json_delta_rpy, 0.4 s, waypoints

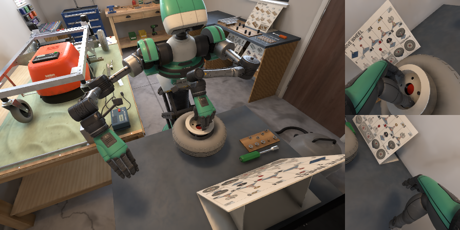R 584 -436 193, 0 0 -100, 89 46 0, 95, tips 15 -8 124, 21 102 126, 4 102 125, -12 103 122, -27 100 104. L 497 -94 144, 0 -1 -100, -100 -1 0, 46, tips 16 0 126, 16 -79 129, 6 -44 74, -10 -41 66, -21 -39 59. Base. Camera 939 -349 690, -70 20 -69, 34 94 -7

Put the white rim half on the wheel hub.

{"right": {"position": {"x": -1.0, "y": 0.7, "z": 0.9}, "grip": 1.00, "thumb": {"thumb_x": -0.3, "thumb_y": -1.0, "thumb_z": 0.3}, "index": {"index_x": 0.1, "index_y": 0.6, "index_z": -0.6}, "middle": {"middle_x": 0.0, "middle_y": -0.2, "middle_z": 0.0}, "little": {"little_x": -0.4, "little_y": 1.4, "little_z": -0.8}}, "left": {"rotation": {"roll": 0.0, "pitch": -1.7, "yaw": 0.7}, "grip": 1.00, "thumb": {"thumb_x": 0.2, "thumb_y": 38.0, "thumb_z": -17.0}, "index": {"index_x": -0.8, "index_y": -54.5, "index_z": -23.0}, "middle": {"middle_x": -0.2, "middle_y": 0.2, "middle_z": 0.7}, "ring": {"ring_x": -0.1, "ring_y": 0.7, "ring_z": -0.3}, "little": {"little_x": 0.2, "little_y": 0.1, "little_z": 0.0}}, "base": {"forward": -0.1, "left": -0.2, "turn_left": 0.0}}
